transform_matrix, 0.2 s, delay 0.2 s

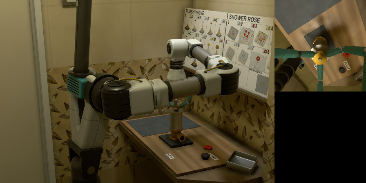R 483 58 154, 0 0 -100, 36 -93 0, 26, tips 0 -19 167, 16 10 167, -17 10 167. Camera -503 -1278 727, 49 83 -27, 86 -51 -2
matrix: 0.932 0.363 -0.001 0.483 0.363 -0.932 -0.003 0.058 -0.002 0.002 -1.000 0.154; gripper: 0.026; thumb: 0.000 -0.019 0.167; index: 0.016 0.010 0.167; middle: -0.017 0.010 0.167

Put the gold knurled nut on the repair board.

matrix: 0.933 0.361 -0.001 0.483 0.361 -0.933 -0.003 0.060 -0.002 0.002 -1.000 0.184; gripper: 0.011; thumb: 0.000 -0.015 0.165; index: 0.010 0.006 0.164; middle: -0.011 0.006 0.164
